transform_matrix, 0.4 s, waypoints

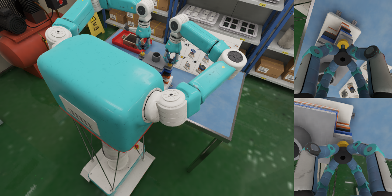R 427 -81 236, 1 0 -100, -44 -90 -1, 22, tips 0 -18 121, 18 0 122, 0 18 122, -18 0 122. L 404 95 256, -1 0 -100, 15 99 0, 22, tips 0 17 123, 18 0 123, 0 -18 122, -18 0 122. Base. Camera -269 -366 836, 53 31 -79, 58 -81 6
right matrix: 0.897 -0.443 0.005 0.427 -0.443 -0.897 0.004 -0.081 0.003 -0.006 -1.000 0.236; gripper: 0.022; thumb: 0.000 -0.018 0.121; index: 0.018 0.000 0.122; middle: 0.000 0.018 0.122; ring: -0.018 0.000 0.122
left matrix: -0.989 0.150 -0.008 0.404 0.150 0.989 -0.001 0.095 0.008 -0.002 -1.000 0.256; gripper: 0.022; thumb: 0.000 0.017 0.123; index: 0.018 0.000 0.123; middle: 0.000 -0.018 0.122; ring: -0.018 0.000 0.122
base: 0.000 0.000 0.000

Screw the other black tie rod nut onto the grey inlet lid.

right matrix: 0.897 -0.443 0.005 0.427 -0.443 -0.897 0.003 -0.081 0.003 -0.005 -1.000 0.236; gripper: 0.008; thumb: 0.000 -0.005 0.114; index: -0.002 -0.001 0.111; middle: 0.000 -0.001 0.111; ring: 0.003 0.000 0.110
left matrix: -0.989 0.150 0.000 0.404 0.150 0.989 -0.002 0.094 0.000 -0.002 -1.000 0.250; gripper: 0.007; thumb: 0.000 0.006 0.118; index: 0.002 0.000 0.115; middle: 0.000 -0.002 0.114; ring: -0.004 0.000 0.115
